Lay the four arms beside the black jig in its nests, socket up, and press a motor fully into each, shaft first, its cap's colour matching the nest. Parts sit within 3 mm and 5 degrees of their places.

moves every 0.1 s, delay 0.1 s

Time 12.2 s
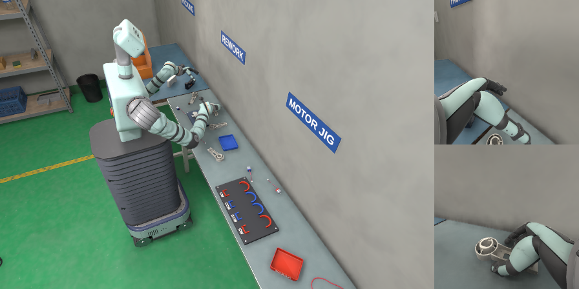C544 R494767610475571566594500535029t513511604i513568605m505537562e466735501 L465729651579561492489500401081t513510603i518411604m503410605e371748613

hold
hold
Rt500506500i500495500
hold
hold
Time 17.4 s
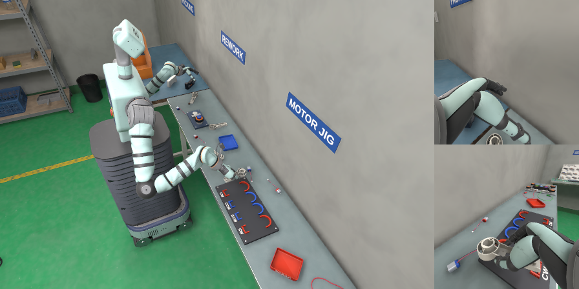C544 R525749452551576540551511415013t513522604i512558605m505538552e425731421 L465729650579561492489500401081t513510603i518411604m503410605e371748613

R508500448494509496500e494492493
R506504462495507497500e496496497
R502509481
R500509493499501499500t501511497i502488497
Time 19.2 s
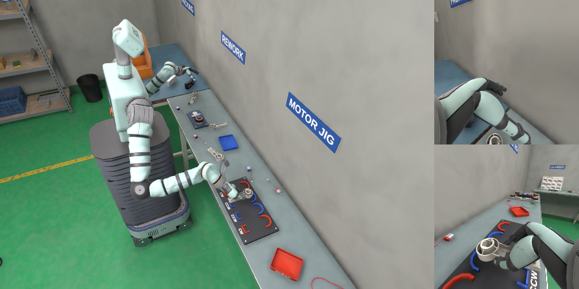C544 R529753428560575527541500409014t513521605i513558606m505538554e421728418 L465729650579561492489500401081t513510603i518411604m503410605e371748613

R497504500
R496510500501500499500
R497514501502500499500
R499514501t501507498
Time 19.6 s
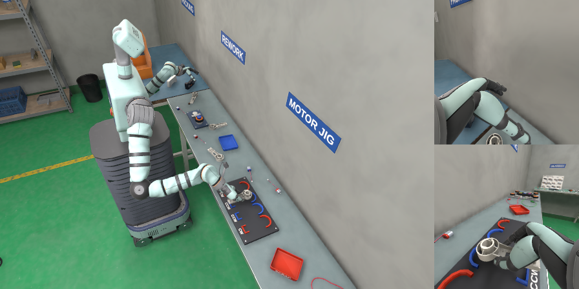C544 R528757428560575528541501409014t513521605i513558606m505538554e420729419 L465729650579561492489500401081t513510603i518411604m503410605e371748613

R503511502
R506507503
R507502503
R507499504501500499500
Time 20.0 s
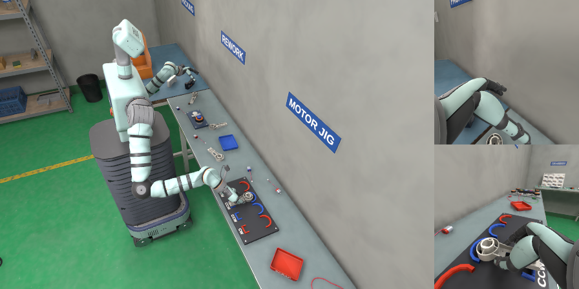C544 R530762429560574528541501409014t513522604i513558606m505538554e421731421 L465729650579561492489500401081t513510603i518411604m503410605e371748613

R505499503501500498500e504501500
R502499501501500498500
R500500501501500497500
R499501501501500496500
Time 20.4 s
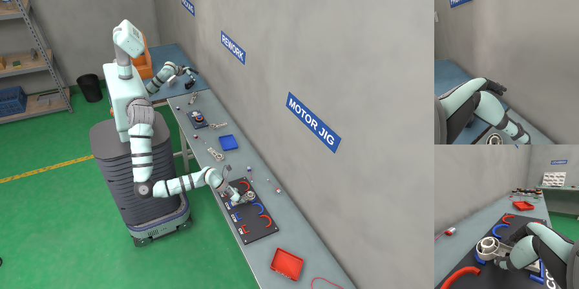C544 R533762430562572529541502409014t513522604i513558606m505538554e423732422 L465729650579561492489500401081t513510603i518411604m503410605e371748613

R498502500502500495500
R498503500502500495500t501507499i501491498
R498502500501500497500t501508498i501489497
R499500500t501507499i501491498m500500499
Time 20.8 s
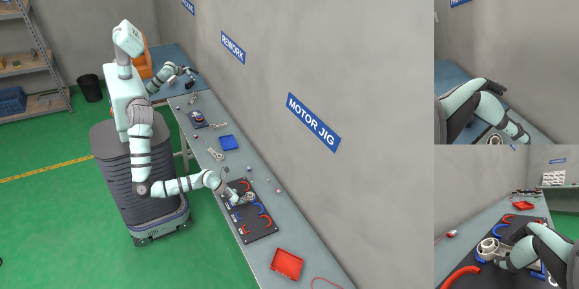C544 R532763430567567531541501409014t514522604i513558606m505538554e421733424 L465729650579561492489500401081t513510603i518411604m503410605e371748613

R499499500501500499500t500506499i500493498
Rm500499500
R499498500
hold
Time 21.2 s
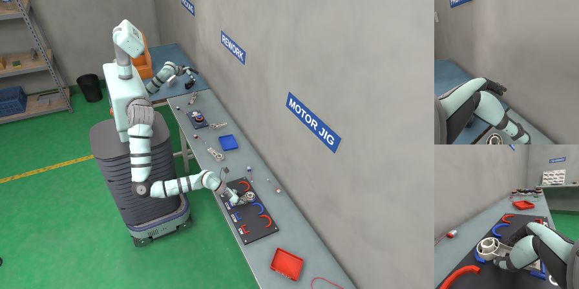C544 R532764430568566531541502409014t514521605i512557605m505537554e420734424 L465729650579561492489500401081t513510603i518411604m503410605e371748613

hold
Rt500504499i501497499
Rt500501500i500500501
Rt500499500i500501500
Rt500498500i500501500
Rt500497500i500502500
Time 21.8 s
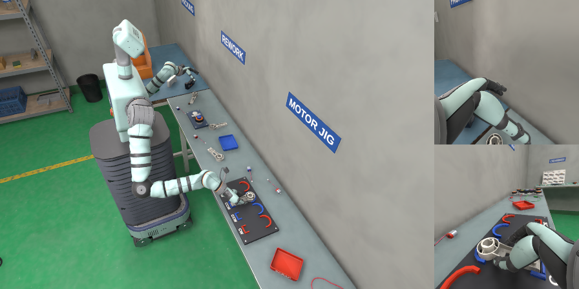C544 R532763430568566531541502409015t514520605i512559606m505537554e420734424 L465729650579561492489500401081t513510603i518411604m503410605e371748613

Rt500497500i500503500
Rt500496500i500505500m500500503
Rt499497500i500506500m500500505
Rm500500505
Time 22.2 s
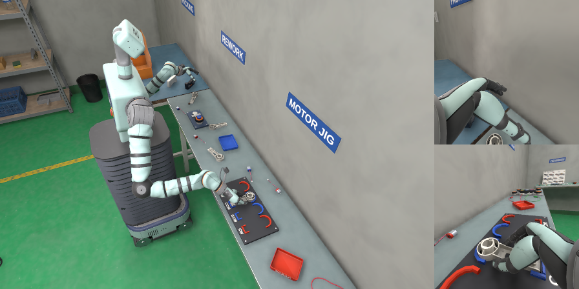C544 R532763430568567531541502409020t514516605i512562605m505537555e420734424 L465729650579561492489500401081t513510603i518411604m503410605e371748613

Ri500503500m500500505
Rm500500504
hold
hold
R499497500i501500500
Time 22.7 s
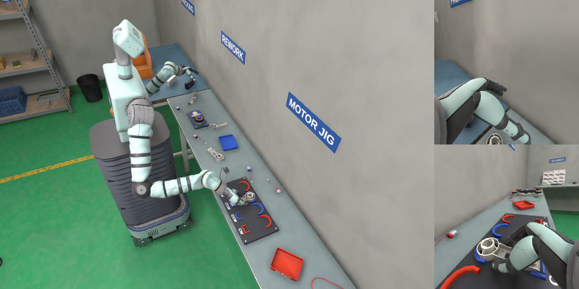C544 R532764430568567531541502409024t513515605i512566605m505537562e420734424 L465729650579561492489500401081t513510603i518411604m503410605e371748613

R499496500i501499500
R499495500i500498500
hold
R499497500
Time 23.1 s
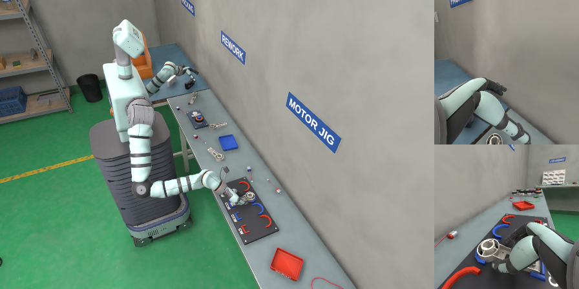C544 R532763430568567531541502409023t513515605i513565605m505537562e420734424 L465729650579561492489500401081t513510603i518411604m503410605e371748613

Ri500499500
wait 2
R496489499t500496500i500504500
R494478499
R491470502499497500500e494485485
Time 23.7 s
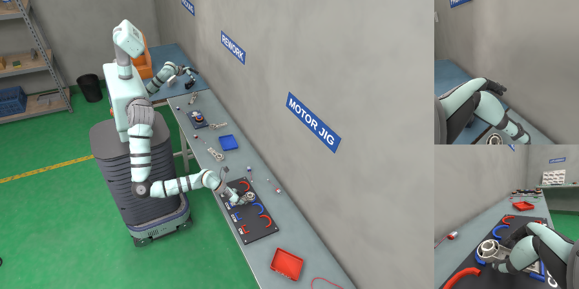C544 R532761430568567531541502409023t513515605i513564605m505537562e420733423 L465729650579561492489500401081t513510603i518411604m503410605e371748613

R488467508498492500500
R488475523497481499500
R489486538495471498500
R489493546494467498500e502464475
